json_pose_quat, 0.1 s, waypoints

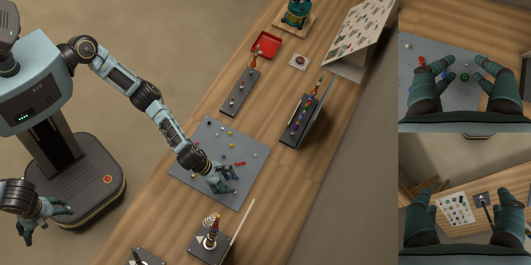R 500 -173 1131, 0 0 -100, 0 100 0, 112, tips 19 -66 131, 19 66 131, -19 66 131, -19 -66 131. L 696 386 855, 57 41 -71, 59 -81 0, 33, tips 19 25 131, 19 -25 132, -19 -25 131, -19 25 131. Base. Camera 966 -86 2239, -32 34 -88, 66 75 5
{"right": {"position": [0.500, -0.173, 1.131], "rotation": [0.001, 0.000, -1.000, 0.000], "gripper": 0.112, "thumb": [0.019, -0.066, 0.131], "index": [0.019, 0.066, 0.131], "middle": [-0.019, 0.066, 0.131], "ring": [-0.019, -0.066, 0.131]}, "left": {"position": [0.696, 0.386, 0.855], "rotation": [0.116, -0.880, -0.285, -0.361], "gripper": 0.033, "thumb": [0.019, 0.025, 0.131], "index": [0.019, -0.025, 0.132], "middle": [-0.019, -0.025, 0.131], "ring": [-0.019, 0.025, 0.131]}, "base": [0.000, 0.000, 0.000]}

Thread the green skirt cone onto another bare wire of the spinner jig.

{"right": {"position": [0.500, -0.172, 1.131]}, "left": {"position": [0.695, 0.385, 0.835], "gripper": 0.034}}
